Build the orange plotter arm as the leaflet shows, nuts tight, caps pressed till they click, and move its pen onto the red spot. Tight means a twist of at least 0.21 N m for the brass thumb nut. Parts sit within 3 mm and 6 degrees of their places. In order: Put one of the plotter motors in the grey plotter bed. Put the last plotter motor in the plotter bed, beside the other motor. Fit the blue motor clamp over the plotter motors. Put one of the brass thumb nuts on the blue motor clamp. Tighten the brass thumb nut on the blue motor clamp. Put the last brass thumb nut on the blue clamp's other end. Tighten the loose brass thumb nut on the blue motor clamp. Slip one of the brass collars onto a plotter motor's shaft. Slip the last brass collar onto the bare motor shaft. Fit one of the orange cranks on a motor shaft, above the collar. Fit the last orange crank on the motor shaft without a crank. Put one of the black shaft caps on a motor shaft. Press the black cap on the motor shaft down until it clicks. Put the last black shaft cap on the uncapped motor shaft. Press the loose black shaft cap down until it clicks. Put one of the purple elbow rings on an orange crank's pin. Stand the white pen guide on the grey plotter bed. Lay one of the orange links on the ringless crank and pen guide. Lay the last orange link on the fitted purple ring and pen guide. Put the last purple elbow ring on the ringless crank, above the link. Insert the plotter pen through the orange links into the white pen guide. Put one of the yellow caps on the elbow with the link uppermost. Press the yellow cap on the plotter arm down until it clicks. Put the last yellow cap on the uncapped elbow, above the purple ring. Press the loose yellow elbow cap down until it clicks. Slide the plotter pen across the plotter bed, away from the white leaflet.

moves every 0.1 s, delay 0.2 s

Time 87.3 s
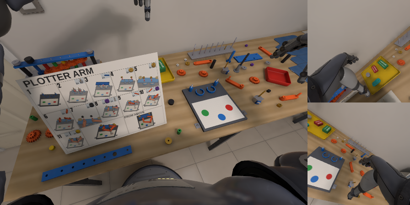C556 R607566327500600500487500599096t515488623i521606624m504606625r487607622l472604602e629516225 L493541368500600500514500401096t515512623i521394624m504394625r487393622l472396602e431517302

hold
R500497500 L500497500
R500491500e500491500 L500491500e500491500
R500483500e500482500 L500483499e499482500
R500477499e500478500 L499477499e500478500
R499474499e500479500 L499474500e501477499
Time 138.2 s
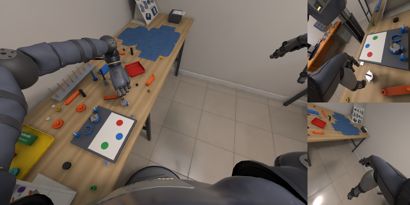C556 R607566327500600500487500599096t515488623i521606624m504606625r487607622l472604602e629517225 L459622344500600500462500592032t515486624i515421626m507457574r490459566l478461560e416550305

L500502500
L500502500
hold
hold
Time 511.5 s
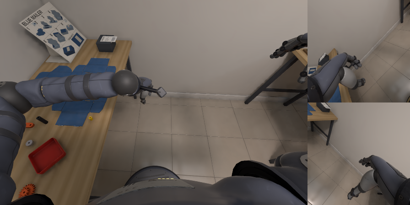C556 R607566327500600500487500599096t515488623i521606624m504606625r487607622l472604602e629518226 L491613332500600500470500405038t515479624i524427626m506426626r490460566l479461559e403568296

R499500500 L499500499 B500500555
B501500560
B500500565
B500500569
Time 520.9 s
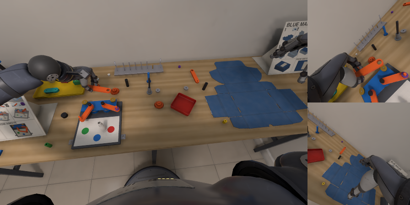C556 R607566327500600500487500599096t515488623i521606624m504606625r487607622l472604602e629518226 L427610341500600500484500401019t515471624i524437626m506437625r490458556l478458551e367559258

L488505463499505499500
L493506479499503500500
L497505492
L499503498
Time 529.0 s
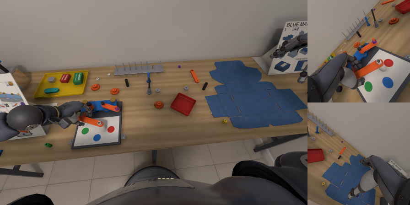C556 R607566327500600500487500599096t515488623i521606624m504606625r487607622l472604602e629518226 L422628312506600498474500403034t514478625i524429626m506429626r490458559l479461553e361557231

L500498500r500500502l500500502
L500496500r500500502l500500502
L500491500500500501500
L500487500501500502500l500500502
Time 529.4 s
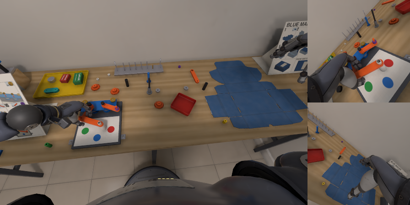C556 R607566327500600500487500599096t515488623i521606624m504606625r487607622l472604602e629518226 L422628312506600498474500403034t515478624i524429626m506428626r490459564l479461556e361557231

L500483499501500503500r500500501
L501481499501500503500
L501485500501500503500l501500501
L500491500
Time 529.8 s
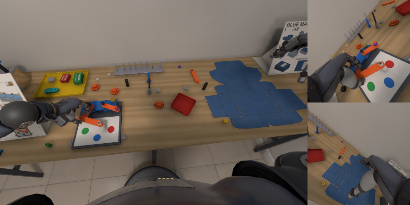C556 R607566327500600500487500599096t515488623i521606624m504606625r487607622l472604602e629518226 L422621312502600499474500403034t515478624i524429626m506428626r490459566l478461559e361556230

L500496500
hold
hold
hold
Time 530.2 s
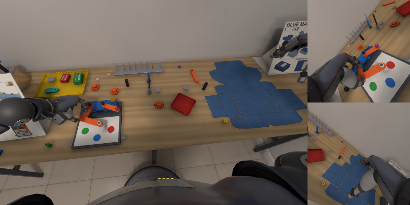C556 R607566327500600500487500599096t515488623i521606624m504606625r487607622l472604602e629518226 L422618312500600500474500403034t515478624i524429626m506428626r490459566l479461559e361555230

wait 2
Ri501500500r500492501l500499501
Ri502500500m501500500r500462496l502480507
Ri502500500m502500500r502437471l505448498
Rm502500500r502447450l507438471
Rr502474451l505459452
Rr501495473l502486462
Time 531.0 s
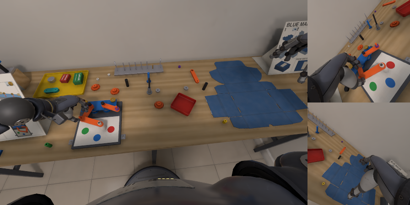C556 R607566327500600500487500599096t515488623i522605624m504606625r487581621l473592608e629518226 L422618312500600500474500403034t515478624i524429626m506428626r490459566l479461559e361555230

Rl500500483
hold
Rr500501499l500501497
Rl501500498
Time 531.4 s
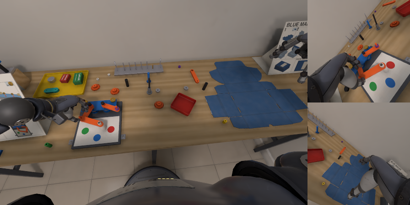C556 R607566327500600500487500599096t515488623i523606624m506606625r490540568l478538562e629518226 L422618312500600500474500403034t515478624i524429626m506428626r490459566l479461559e361555230

Rl501500499 Le501505499
hold
Le502508499
hold
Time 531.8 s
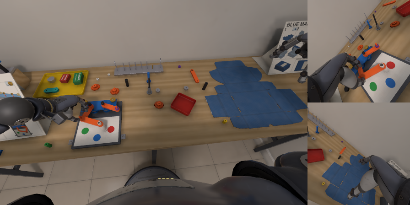C556 R607566327500600500487500599096t515488623i523606624m506606625r490540567l479539560e629518226 L422617312500600500474500403034t515478624i524429626m506428626r490459566l479461559e361556230

Le502510498
hold
Le502510498
L500499501e502512498
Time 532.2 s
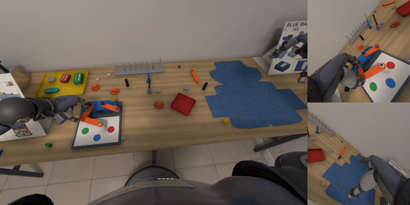C556 R607566327500600500487500599096t515488623i523606624m506606625r490540567l479539560e629518226 L422617312500600500474500403034t515478624i524429626m506428626r490459566l479461559e361559229

Le502513497
Le503515497
Le504517497
Le505520497
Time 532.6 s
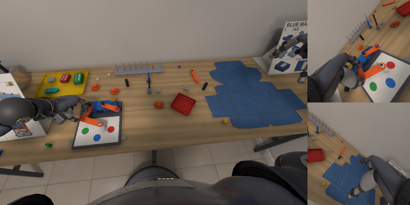C556 R607566327500600500487500599096t515488623i523606624m506606625r490540567l479539560e629518226 L422618312500600500474500403034t515478624i524429626m506428626r490459566l479461559e362564228

Le506523496
Le509527497
Le511531497
Le514535497
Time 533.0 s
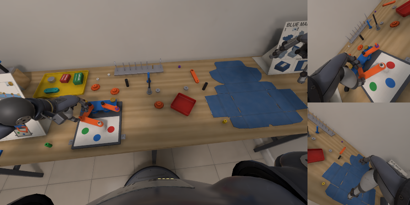C556 R607566327500600500487500599096t515488623i523606624m506606625r490540567l479539560e629518226 L422618312500600500474500403034t515478624i524429626m506428626r490459566l479461559e364573226

Le517536498
hold
Le505508501
hold
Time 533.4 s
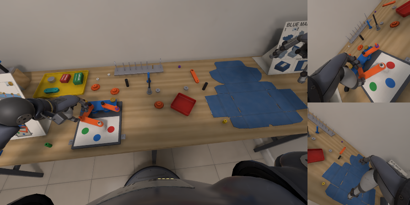C556 R607566327500600500487500599096t515488623i523606624m506606625r490540567l479539560e629518226 L422618312501600500474500403034t515478625i524429626m506428626r490459566l479461559e370587225

hold
hold
Re503507501
Re507517502
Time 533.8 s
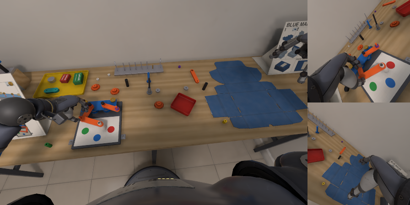C556 R607566327500600500487500599096t515488623i523606624m506606625r490540567l479539560e629518226 L422618312500600500474500403034t515478624i524429626m506428626r490459566l479461559e371590225

Re509523504
Re509525505
Re508524505
Re507523506
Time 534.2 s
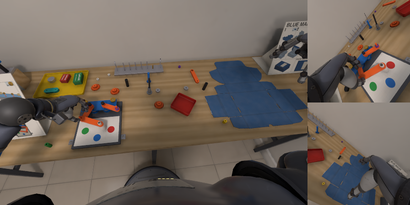C556 R607566327500600500487500599096t515488623i523606624m506606625r490540567l479539560e632524226 L422618312500600500474500403034t515478624i524429626m506428626r490459566l479461559e371590225

Re506522506
hold
hold
hold
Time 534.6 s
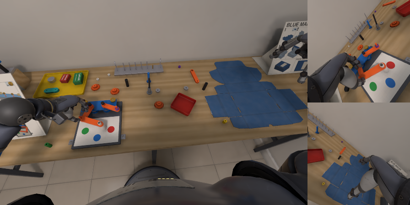C556 R607566327500600500487500599096t515488623i523606624m506606625r490540567l479539560e635534229 L422618312500600500474500403034t515478624i524429626m506428626r490459566l479461559e371590225

R498501504500503500500t500502501i500496501m500498500 L496495502500498500500
R495505509500506500500t500510501i500486501m500489500 L490489504500496500500
R488515519500512500500t500511501i501486501m500488500 L479481509500491500500
R483525528500519500500t500514501i501489500m500488500 L470475511500486500500
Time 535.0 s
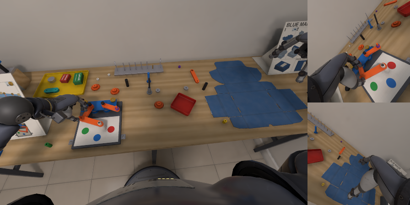C556 R607566329500600500490500599096t515489623i523603625m506605625r490540567l479539560e635535230 L421616313500600500476500403034t515478624i524429626m506428626r490459566l479461559e371589225

R480533535500523500500t500512500i500489500m500488500 L465471508500482500500e494487503
R478538538500525499500t500512500i500489500m500488500 L465470501499479500500e494486500
R477539538500525499500t500512500i500489500m500488500 L475469486499479501500e493484493
R477539538501526500500t500511500i500490500m500488500 L485471474500480501500e495487487
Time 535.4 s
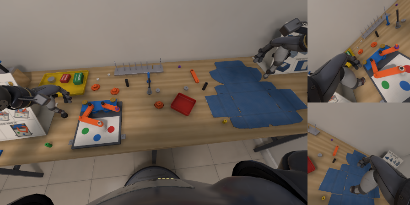C556 R599578341499600500519500598066t515506625i524585626m506588625r490540567l479539560e637540245 L407605316501600500500500400034t515478624i524429626m506428626r490459566l479461559e368584226

R477539537500526499500t500509500i500495500m500495500e475547564 L494479470500484500500e499496486
R477538538500526499500t500502500i500496500m500495500 L499488473500489500500
R476538539500526499500t500503500m500497500 L500496483499494500500
R476540539500526499500i500497499r500500499 L500501493499497500500
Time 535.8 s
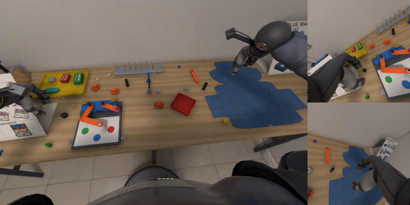C556 R589596358499600500556501583043t515518625i524575626m506577625r490540567l479539560e630561275 L401593306500600501527500404034t515478625i524429626m506428626r490459566l479461559e366580222

R477540539500526499500t501513498i499493499m500494499r500500497l500501498 L501502498
R477539538500525499500t500501500i500501500m500499500r500500499l500501500
R477539537500525499500m500501500r500500501
R478538537501525499500i500504500r500500501l500500501
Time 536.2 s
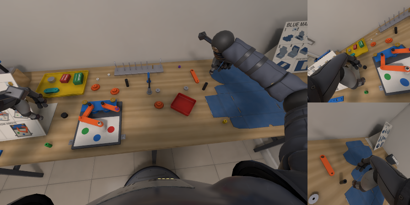C556 R580611373499600500581501559035t515522624i524571625m506573625r490540566l479539559e611576297 L402593302501600500531500405034t515478625i524429626m506428626r490459566l479461559e367581219

R481534532501521499500i500501500
R486528524500516499500
R492519514500510499500
R497510505501504500500
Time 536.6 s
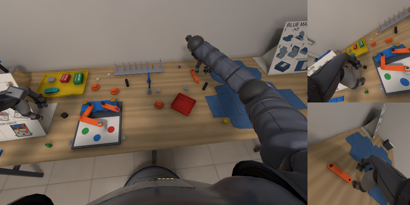C556 R570629390500600499597500524038t515520625i523573625m506574625r490540566l479539560e586582311 L402593302500600500531500405034t515478625i524429626m506428626r490459566l479461559e367581219

R500503502501501500500
hold
R500500500
hold
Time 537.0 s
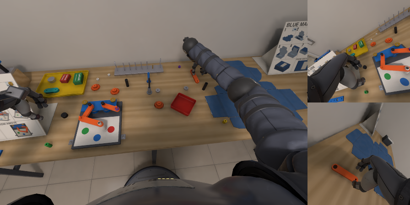C556 R568633393500600500599500517038t515520625i524573625m506574625r490540566l479539560e576583315 L402593302500600500531500405034t515478625i524429626m506428626r490459566l479461559e367581220

hold
hold
R501504500e500498501
R501509501500501500500e498499501
R501515502
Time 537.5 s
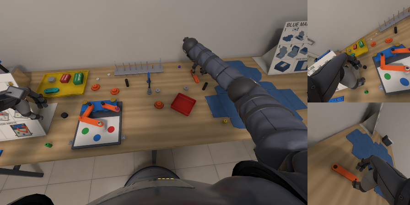C556 R568633393500600500599500517038t515520625i524573625m506574625r490540566l479539560e577583315 L402593302500600500531500405034t515478625i524429626m506428626r490459566l479461559e367581220

R500520501
R500520500
R500517500
R500511500
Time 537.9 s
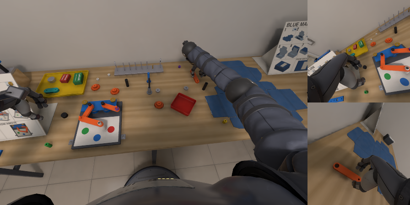C556 R569639393500600500599500516038t515520625i524573625m506574625r490540566l479539560e575584315 L402593302500600500531500405034t515478625i524429626m506428626r490459566l479461559e367581220

R500506500
hold
hold
hold
